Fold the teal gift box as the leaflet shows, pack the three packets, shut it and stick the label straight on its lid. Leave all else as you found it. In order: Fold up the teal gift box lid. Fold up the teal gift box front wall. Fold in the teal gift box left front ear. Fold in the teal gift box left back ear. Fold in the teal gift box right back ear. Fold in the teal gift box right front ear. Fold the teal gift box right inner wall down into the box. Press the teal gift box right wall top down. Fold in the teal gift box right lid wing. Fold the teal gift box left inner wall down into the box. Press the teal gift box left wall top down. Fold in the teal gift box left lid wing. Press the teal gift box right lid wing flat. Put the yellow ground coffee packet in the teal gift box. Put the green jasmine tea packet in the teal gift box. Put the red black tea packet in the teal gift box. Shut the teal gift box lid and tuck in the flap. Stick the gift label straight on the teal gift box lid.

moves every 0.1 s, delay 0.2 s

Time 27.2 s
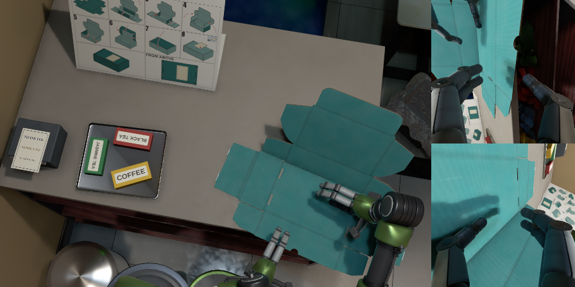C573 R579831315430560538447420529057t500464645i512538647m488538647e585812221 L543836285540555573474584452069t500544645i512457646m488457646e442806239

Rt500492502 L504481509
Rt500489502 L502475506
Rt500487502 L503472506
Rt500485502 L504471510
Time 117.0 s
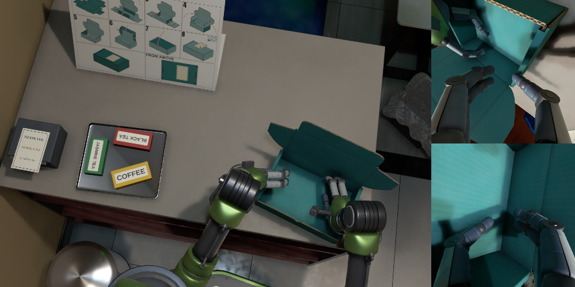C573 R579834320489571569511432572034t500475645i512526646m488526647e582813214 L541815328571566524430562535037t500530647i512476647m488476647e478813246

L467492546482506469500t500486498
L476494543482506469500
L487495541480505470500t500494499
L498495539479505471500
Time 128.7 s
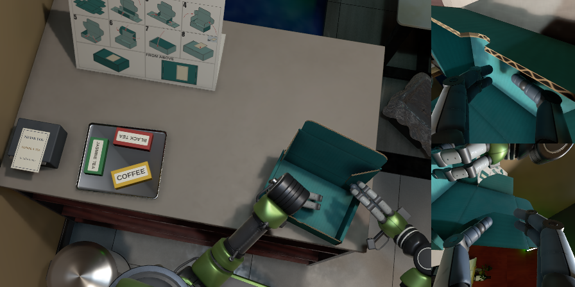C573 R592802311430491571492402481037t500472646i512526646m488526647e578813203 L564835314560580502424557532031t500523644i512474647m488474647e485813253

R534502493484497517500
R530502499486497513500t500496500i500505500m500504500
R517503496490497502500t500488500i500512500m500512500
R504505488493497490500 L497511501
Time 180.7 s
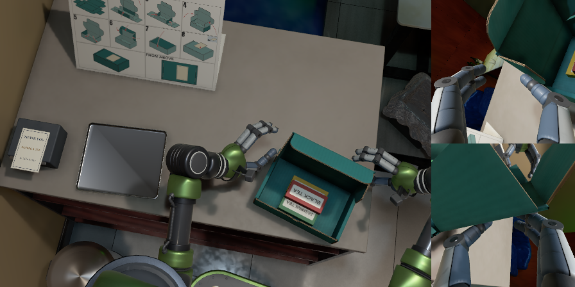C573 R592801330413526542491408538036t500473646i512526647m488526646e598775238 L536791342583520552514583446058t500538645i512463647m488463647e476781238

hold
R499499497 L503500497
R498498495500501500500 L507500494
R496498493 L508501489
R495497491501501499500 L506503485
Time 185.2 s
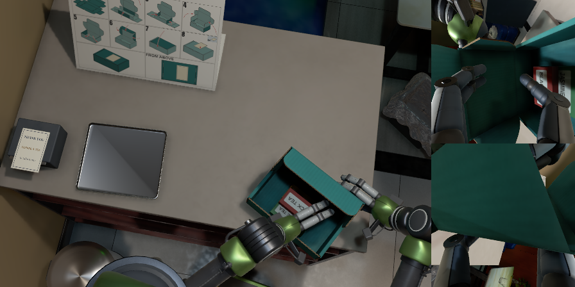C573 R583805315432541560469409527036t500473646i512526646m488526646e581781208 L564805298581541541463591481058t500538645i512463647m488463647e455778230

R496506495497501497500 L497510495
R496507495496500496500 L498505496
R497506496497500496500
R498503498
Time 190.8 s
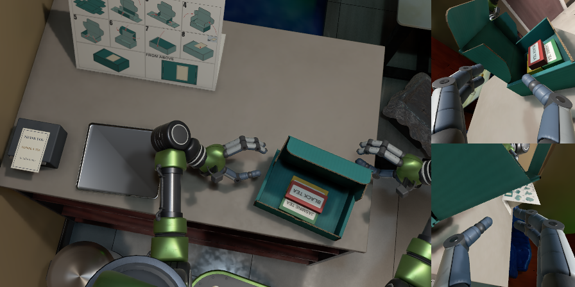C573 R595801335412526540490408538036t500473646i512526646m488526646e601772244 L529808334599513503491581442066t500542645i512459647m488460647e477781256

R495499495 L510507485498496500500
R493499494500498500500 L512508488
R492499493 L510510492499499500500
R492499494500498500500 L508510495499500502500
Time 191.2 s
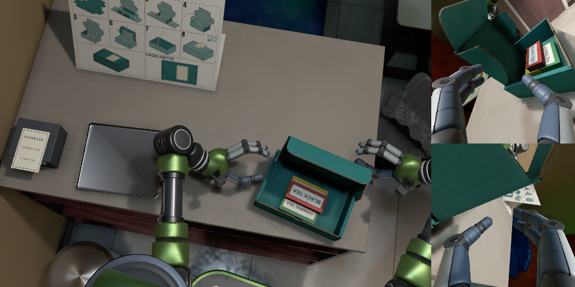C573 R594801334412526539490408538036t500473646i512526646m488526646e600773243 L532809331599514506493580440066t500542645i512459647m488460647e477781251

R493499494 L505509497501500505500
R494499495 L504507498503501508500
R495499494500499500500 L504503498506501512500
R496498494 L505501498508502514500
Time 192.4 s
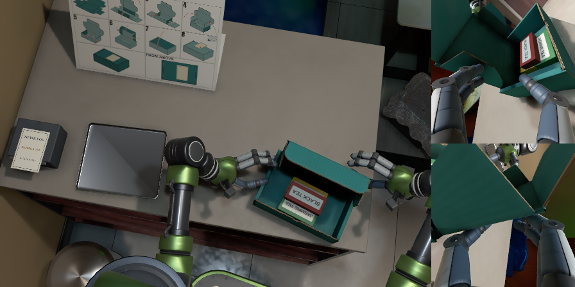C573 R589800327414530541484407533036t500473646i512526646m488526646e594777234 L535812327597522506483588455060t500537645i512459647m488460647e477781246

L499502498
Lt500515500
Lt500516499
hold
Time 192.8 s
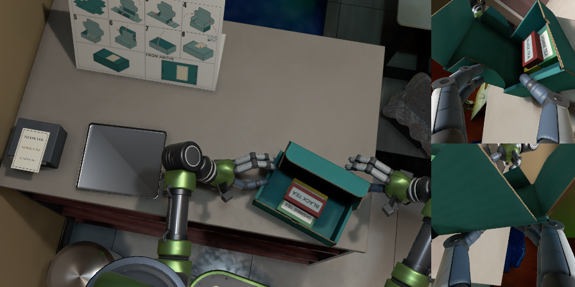C573 R588800326416531544481407530036t500473646i512526646m488526646e593778230 L535812326598517506486592463061t500538646i512459647m488460647e477781243

R501496500 L500503500498500501500t500517499
R503489502 L501503501494502504500t500517499
R505477503503499498500 L502504503491503507500t500518499
R507466503508497493500 L503504503490504508500t500518499
R506456499514495488500 L502505502491504507500t500519499
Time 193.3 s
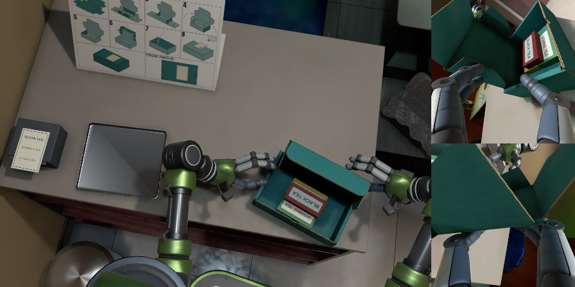C573 R588798326416531544481407530036t500473646i512526646m488526646e593778231 L535812327598519504484590460062t500539645i512459647m488460647e477781246

R503451494520493483500 L501505501494503506500
R499450489522493481500 L500505500t500520499
R495452485523492481500 L500505499498500502500
R493459481521493483500 L499504499499500501500
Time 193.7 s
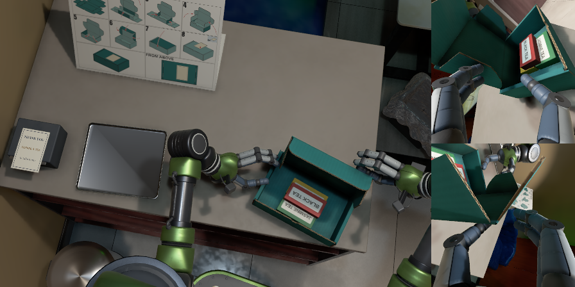C573 R590786326417535544469406516036t500473646i512526646m488526646e593778231 L536812328597526499477585453063t500540645i512459647m488460647e478781251

R491470479517494487500 Lt500521499
R489482475512496491500 Lt500521498
R486493469 L499505498t500521498
R485501469502501499500 Lt500521498
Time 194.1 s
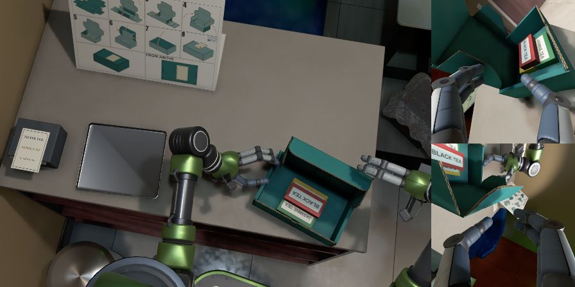C573 R588771319422541547449415488036t500473646i512526646m488526646e589780225 L537812328596527498475584451064t500540646i512459647m488460647e478781252

R486506474498505503500 Lt500522498
R489511481495509506500
R491514485493512508500
R493517489492514508500
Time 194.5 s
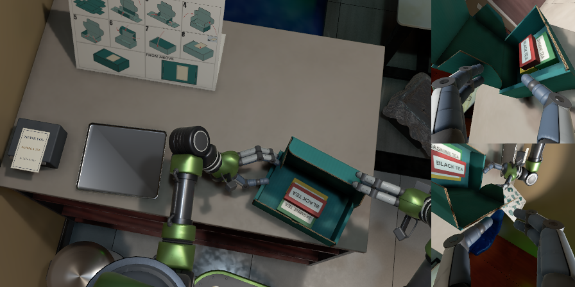C573 R584772310423540550448416488035t500473645i512526646m488526646e584781214 L537812328596527498476584451064t500541645i512459647m488460647e478781252

R494518491493514508500 Lt500523498
R495518492494513508500
R494518491494512508500t500498500 L498505497501500500500i500499500
R493518489495511508500 L498505496504501498500
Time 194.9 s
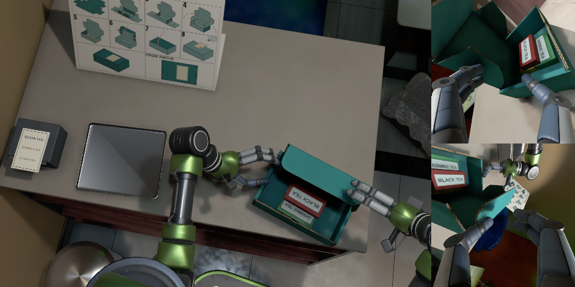C573 R582776307428538557454411501034t500474645i512526646m488526646e581781208 L537812328596527498476584451064t500541645i512459647m488460647e478781252

R491519485496510507500 L497505495507502495500t500524498
R489519483497508506500t500496501 L496505494509502493500
R488519482497507505500t500495501 L495505493511502491500
R489518484497506504500 L495505494510502490500
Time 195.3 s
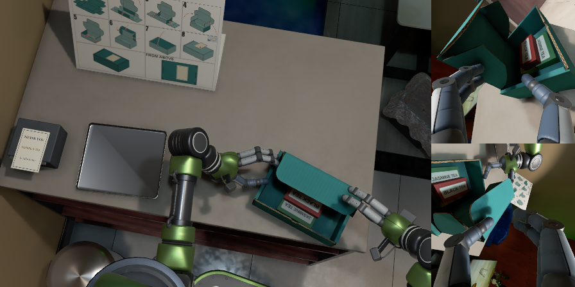C573 R580783302433536565464408513033t500476644i512526646m488526646e575780196 L536812328597523498478587456064t500541645i512460646m488460647e478781251

R491516487498504503500t500494502 L495505495508502490500t500524497i500498500
R495512491499503503500t500493502 L496506496505501493500
R497508495t500492502 Lt500524497
Rt500492502 L499506498501500499500
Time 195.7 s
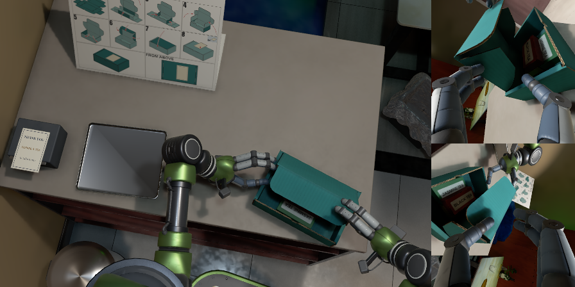C573 R576788297436535568468407518033t500476645i512526646m488526646e571779187 L535811326599512498488593466065t500542646i512460646m488460647e477781248

Rt500492502
Rt500491502 Li500497501
hold
Lt500524497
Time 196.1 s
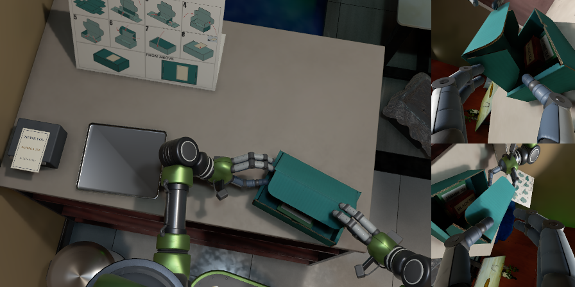C573 R576789295436534569470406519034t500475645i512526646m488526646e571778186 L534811326600509498491594468065t500542645i512460646m488460647e477781247

Rt500491501
L499505498499500500500
L498503499497500498500
L498501499496500496500t500524497i500496500
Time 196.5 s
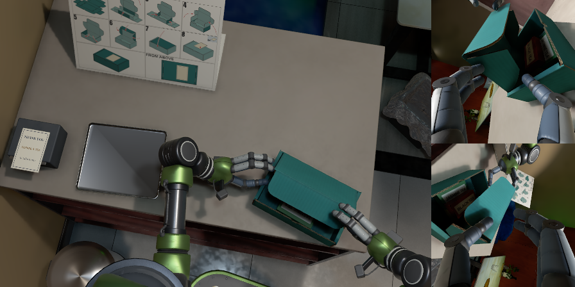C573 R576789295436534569470406519035t500474646i512526646m488526646e571778186 L534811326600509498491594468065t500542645i512460647m488460647e477781247

L497499499496500496500i500497500
Rt500492501 L496497498497500497500t500520498
L493493498t500500501i500503499m500502499
L489490495498499501500t500490500i500506499m500505499
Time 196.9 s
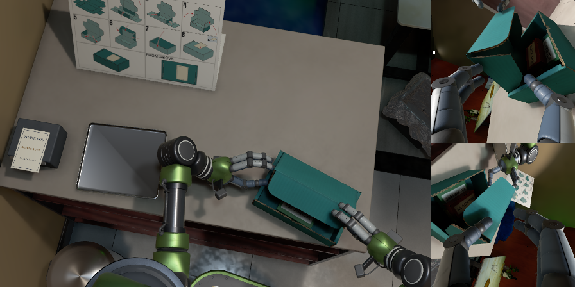C573 R576789296436534569470406519036t500473646i512526646m488526646e571778186 L534810326600504498495594465071t500546645i512457647m488460647e477781248

L485485487498495506500t500484499i500508499m500507499
L485481479497491510500t500486499
Rt500496500 L490478470497489514500t500499500i500501501m500500501
Rt500498500 L499476466497489515500t500501501i500500501
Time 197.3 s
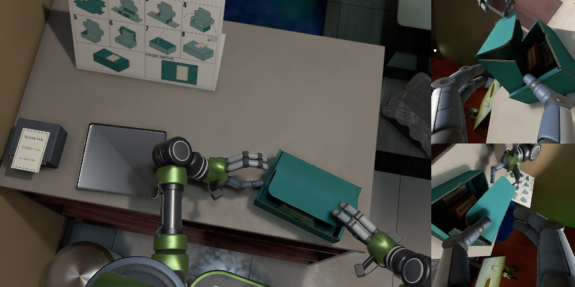C573 R576789296436534569470406519039t500469646i512526646m488526646e571778186 L531807325600505500495593463062t500542645i512461646m488463646e477782246

Rt500499500 L509475465498489517500
Rt500500501 L518476467499490517500
Rt500501500 L528476469502490516500m500499500
L536477472504490514500
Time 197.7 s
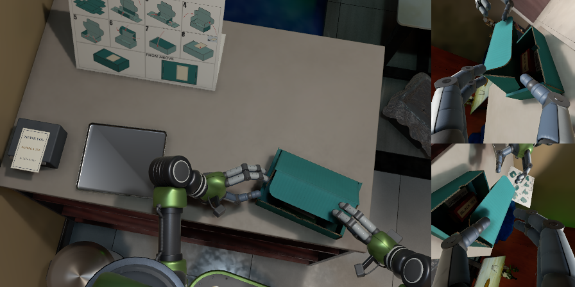C573 R576789296436534569470406519040t500469646i512526646m488526646e571778186 L530799314596526514482589458058t500539646i512463647m488464647e476780226

Rt500501500 L544477475506489510500
L549478479507489506500
L551482483507490502500
L548486488506491499500
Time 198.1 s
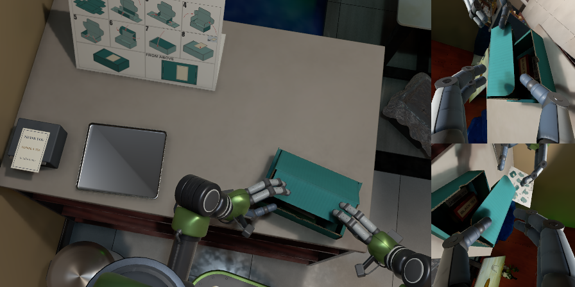C573 R576789296436534569470406519036t500472646i512526646m488526646e571778186 L543792305588540527473587459058t500538646i512463647m488463647e466778221

L540492494504492497500
L530498499503494497500
L519505503
L510509506
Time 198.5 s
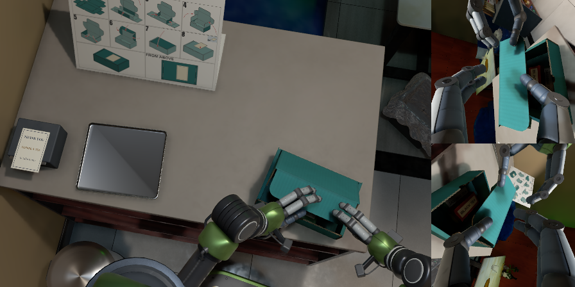C573 R576789296436534569470406519035t500473646i512526646m488526646e571778186 L557787302584538538476589462058t500538646i512463647m488463647e461778226

R499499499 L505508506500500500500
R499496498 L502507504
R499492496t500500499 L501504502500500501500t500501500
R501487495t500501499 Lt500502500
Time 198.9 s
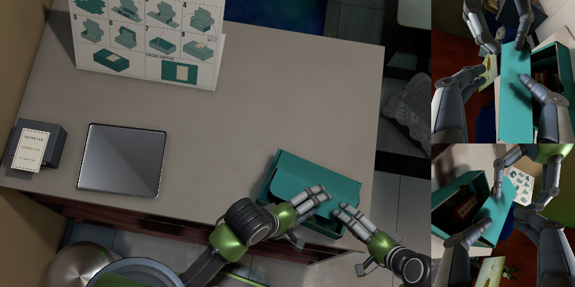C573 R576789296436534569470406519037t500472646i512526646m488526646e571778186 L562789303584537541479590463057t500537646i512463647m488463647e461779229

R507478497
R512473501t500501500
R515476506 L500501500t500503500
R515484512499499500500
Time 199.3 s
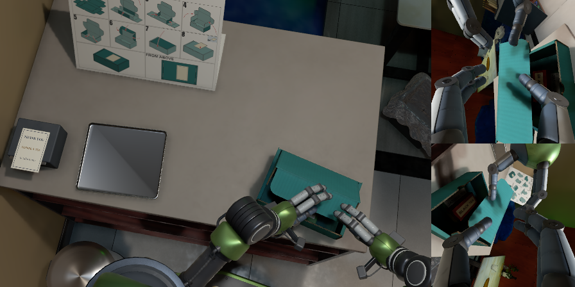C573 R577785295436534569470406519036t500472645i512526646m488526646e571778187 L562790304584537540478590463056t500536646i512463647m488463647e462779229

R514495519498498501500 Lt500504500
R513504527496497503500
R513513534495496505500 Lt500504500
R513520537494494505500
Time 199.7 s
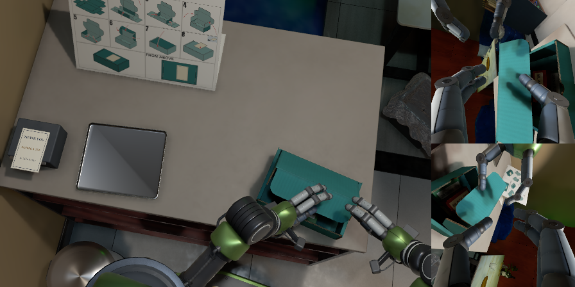C573 R582779298436535568470407519036t500473645i512526646m488526646e574780196 L562790304584537540478590463056t500537645i512463647m488463647e462779229

R510526535494494505500
R506530530494494505500
R501536523494495505500 Lt500503500
R498539517495495505500
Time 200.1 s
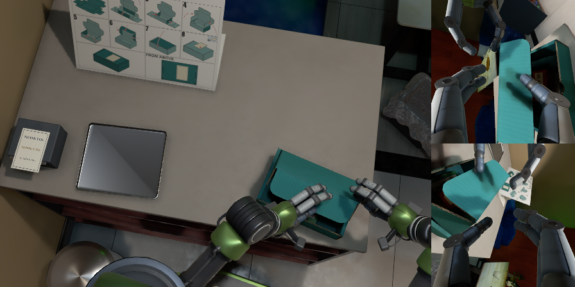C573 R586785310430535562474406524036t500473645i512526646m488526646e582781210 L562790304583537540478590462058t500538645i512463647m488463647e462779229

R497535511
R497526506498499501500
R497515502
R498507500t500497500 Lt500500501
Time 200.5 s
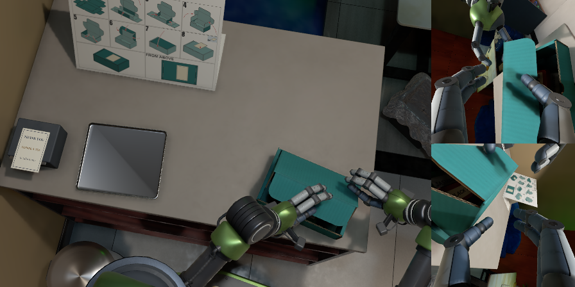C573 R586797317424534555478406528034t500474645i512526646m488526646e586781217 L562790304583538540478590462060t500540645i512463647m488463647e462779229

R498503499t500497501 Lt500499501
hold
Rt500496501 Lt500498500
hold
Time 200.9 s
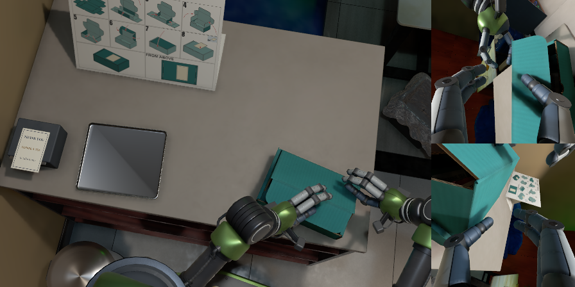C573 R586801318424535555478407528034t500474645i512526646m488526646e586781217 L562790304583538540478590462060t500540646i512463647m488463647e462779229

hold
L499497498501494498500
L498494496503490496500
L501490493505491496500
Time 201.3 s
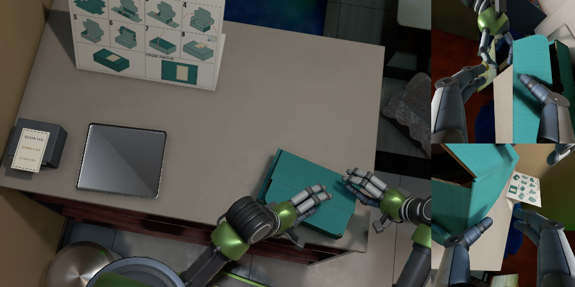C573 R585801318424535555478407529035t500473646i512526646m488526646e586781217 L562790304583538540478590462058t500538646i512463647m488463647e462779229

L506487489506496497500
L514489481507500500500
L520492474507502502500
L521498472507503503500
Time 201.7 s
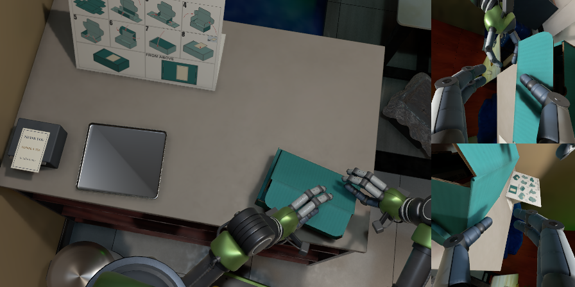C573 R585801318424535555478407529036t500473646i512526646m488526646e586781217 L563787302581533549484592464058t500538646i512463647m488463647e457778228

L518504474507503504500
L512512482504502504500
L507517491501501504500
R498500498501499499500 L504520499499501503500
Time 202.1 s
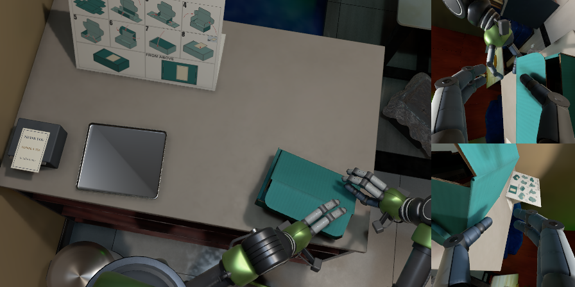C573 R585801318424535555478407529036t500473646i512526646m488526646e586781217 L569786294581531550480594472058t500538646i512463647m488463647e455778233

R498500497502498498500 L504521504498501503500
R498500497502498497500 L504521507498500503500
R498501497502498496500 L505520509498500504500
R498501497502498496500 L505519510498500504500
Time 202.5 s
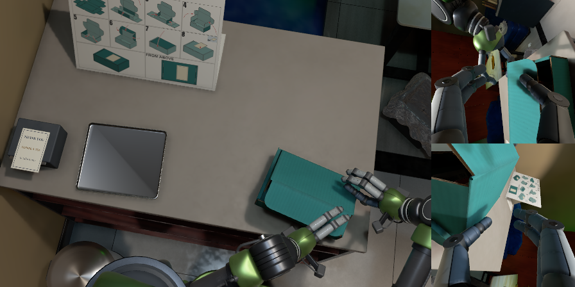C573 R585801318424535554476407528037t500472646i512526646m488526646e586781217 L571793293580535549476593473057t500537645i512463647m488463647e455778235

R498502496502499495500t500501500 L505518510498500503500t500502500
R497502496502499495500 L504516508498500502500
R496503495501500495500 L503514506499500502500
R496503495 L502510503t500502500
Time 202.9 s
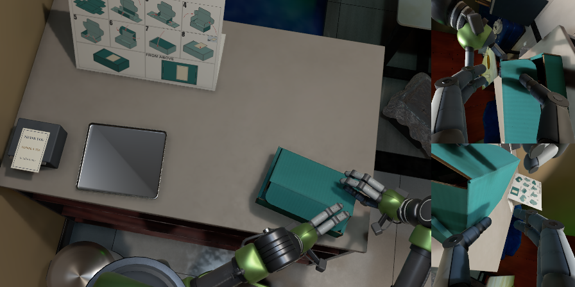C573 R585802317424538553471407525037t500471646i512526646m488526646e585781216 L573799296578539548472591471057t500537645i512463647m488463647e459779236

R497502496500501498500 L501507502500500501500
hold
hold
Rt500500499
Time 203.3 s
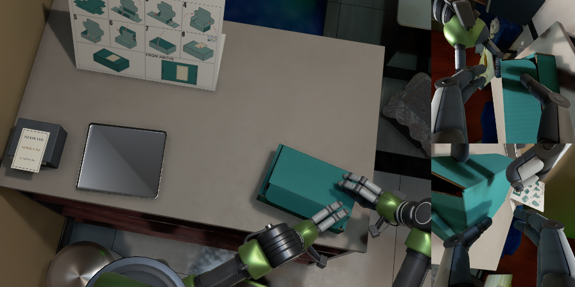C573 R584803316426541554467409524036t500473646i512526646m488526646e584781213 L574804297578542547470590469058t500539645i512463647m488463647e461780236

R500500499
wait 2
Lt500500501
hold
R500500500499501501500t500499501 L501499502501500499500
R500501500497502502500 L502499504
R500502500496502503500 L503498505502500498500
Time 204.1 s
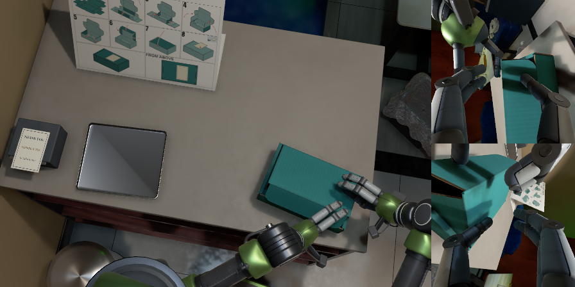C573 R584803316427541554467409524035t500473645i512526646m488526646e584781213 L574804297578542547470590469059t500539646i512463647m488463647e461780236

R500502500495503504500 L503497506502500497500t500499500
R500502500495503504500 L503498506503500497500t500498500
R500502500495503504500 L502498506502500497500t500496500
Rt500497501 L502499505502500497500
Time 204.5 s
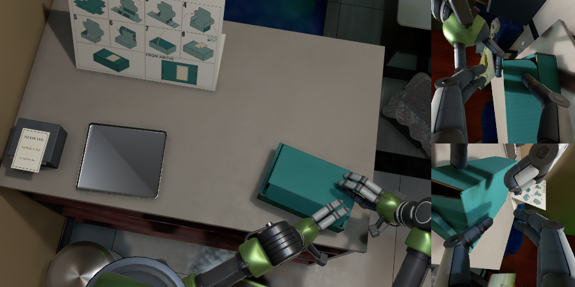C573 R584803316427541554470409528035t500474645i512526646m488526646e584781214 L575804299578540548471591470061t500541646i512463647m488463647e462780236

R499502499498501503500 Lt500495500
R499501499499501502500t500496501 Lt500494499
L501498501
Rt500496500 Lt500493499
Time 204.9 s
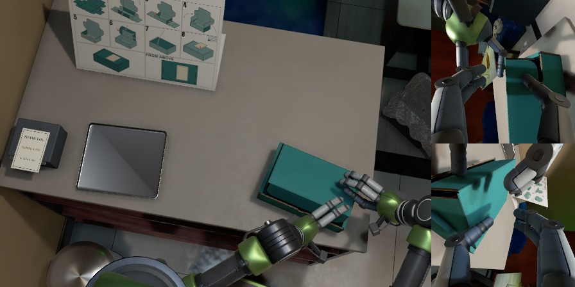C573 R585804316427541554474409533034t500475646i512526646m488526646e585781216 L575804300579538548474592471061t500541646i512463647m488463647e462780236

Rt500495500
hold
Lt500494500
R498502498500500500500t500495501 L501500501
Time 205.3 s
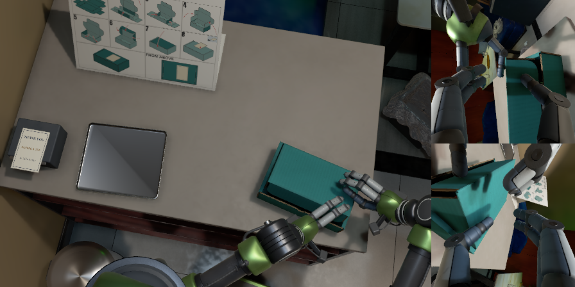C573 R585804317427541554474409533034t500474645i512526646m488526646e585781216 L575804300579538548474592471059t500539645i512463647m488463647e462780236

R498505497500500499500t500494501 L501502500
R497507496500500498500 L500505500
R496509495500500497500 L500507499
R496510495500500495500 L500509499
R495511495500501494500 L500509498
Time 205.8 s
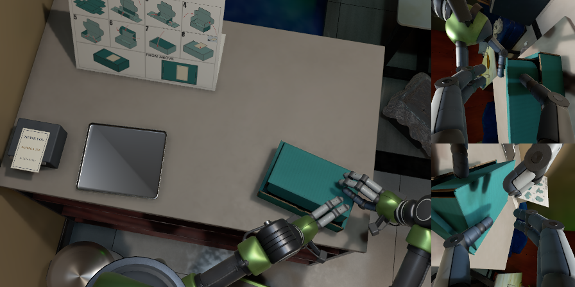C573 R584805316427542554473410533035t500473645i512526646m488526646e585781215 L575805300579538548474592471057t500537645i512463647m488463647e462780236

R495511495500501492500 L498507496
R493512494500501490500 L494503492
R493512495499500490500 L486498490501500501500t500494500i500505500m500505500
R494512495498500492500t500495501 L477496490501501503500
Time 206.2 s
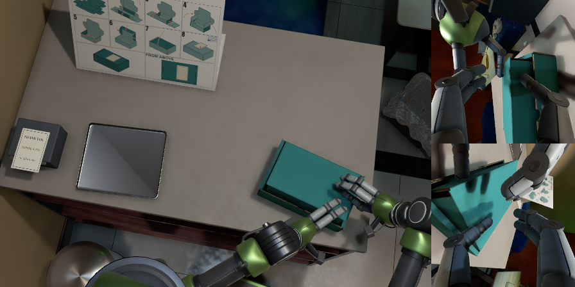C573 R583808315430547554466412533035t500473645i512526646m488526646e583781213 L575808300579538548474592471057t500537646i512463647m488463647e460779235

R496510496497500495500 L467497495502501506500t500489500i500512500m500512500
R497510497497500496500 L458498505502502509500t500488500i500513500m500513500
R498509498 L449499515502502512500i500513500m500513500
R498508499498500498500t500498500 L440500523501502515500t500497499i500503499m500503499
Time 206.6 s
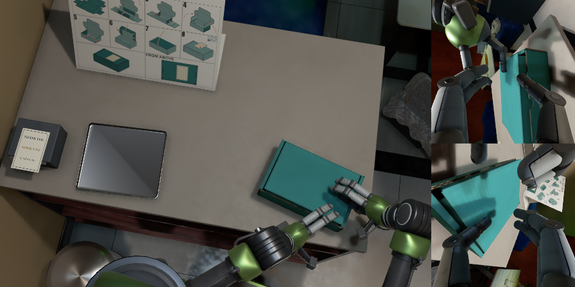C573 R582812314436555553457417535038t500471646i512526646m488526646e582781210 L566808297578540548470591473041t500528646i512471647m488470647e454777230

R499507499 L434501527500501517500t500498500i500503500m500503500
R499505499 L431501530499500517500t500497499i500503499m500503499
R499505499t500498500 L430502532497499515500t500494499i500506499m500506499
R499504499t500498501 L430502533496499514500t500499500i500501500m500501500
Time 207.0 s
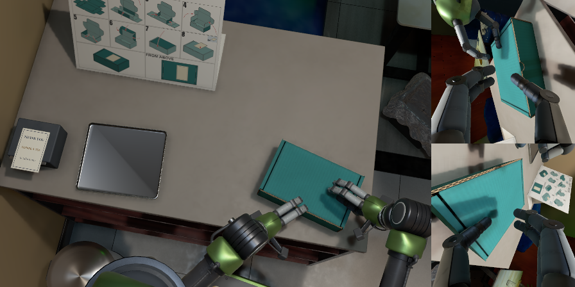C573 R581815314437558552455418536037t500472645i512526646m488526646e582781210 L549808304573551547456586475027t500522645i512478647m488478647e454776223

L430503534494498512500t500497499i500503499m500503499
L430504533493497509500t500502501i500499501m500499501
L429505533492496506500t500502501
L428506531491495503500
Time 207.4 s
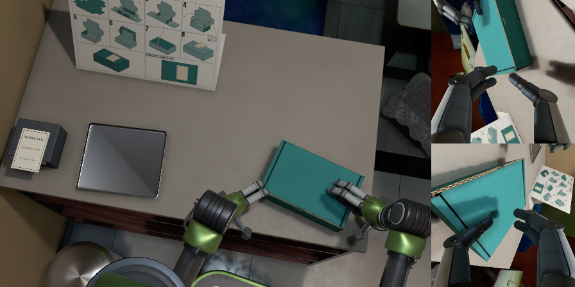C573 R581816314437558552455418537034t500474645i512526646m488526646e582781210 L522809316562565544442576470019t500518644i512482646m488482646e468777219

Rt500494501 L426505528492494500500
L425504524494492497500
L423503519497490494500
Rt500493501 L422502513500488492500
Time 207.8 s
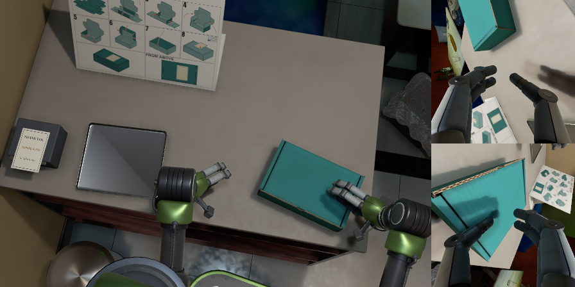C573 R581816314437558552455419537034t500475645i512526646m488526646e582781210 L501811325558570540441571461022t500520646i512481647m488481647e477779225

L421501508503485491500
Rt500493502 L421500503505483491500
R499502499t500492502 L422499499508481491500
L422498496510480492500
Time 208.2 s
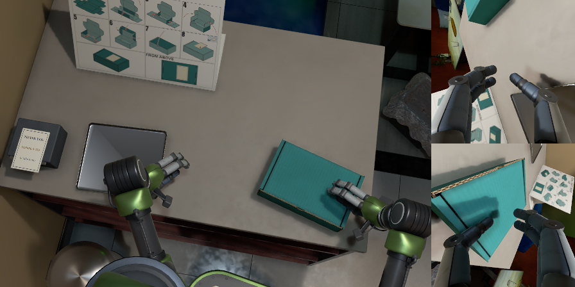C573 R581816314437558552455419537034t500474645i512526646m488526646e582781210 L475812330559566547454575453022t500520646i512481647m488481647e481781234

L422498494511479493500
L422497493511480494500
Rt500491502 L423496492512480495500
L423495491512481497500
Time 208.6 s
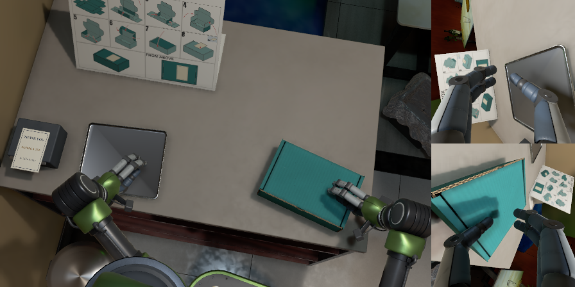C573 R581816314437558552455419537034t500474645i512526646m488526646e582781210 L449811330553554565473584453022t500520646i512481647m488481647e482781239

L424496490512483498500
Rt500491502 L424495489511484499500
L424495489510485499500
Rt500490502 L424494489509487500500
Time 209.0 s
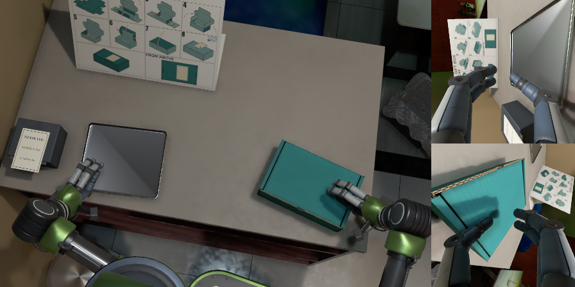C573 R581816314437558552455419537035t500474645i512526646m488526646e582781210 L423810327540541582487591461022t500520646i512481647m488481647e477781245

L424494490509488500500
L424494490508489500500
L432494490507490500500
L447495491505492500500
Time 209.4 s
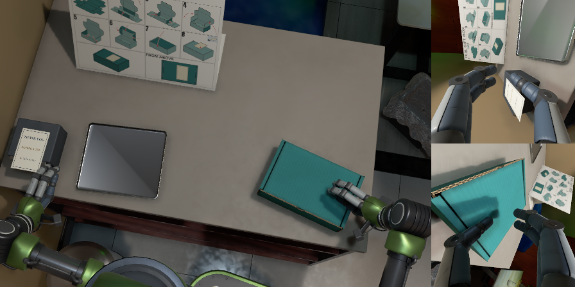C573 R581816314437558552455419537035t500474646i512526646m488526646e582781210 L393808324525529592493596471022t500520646i512481647m488481647e460780250

Rt500490501 L466496494
L483498497
Rt500489501
hold
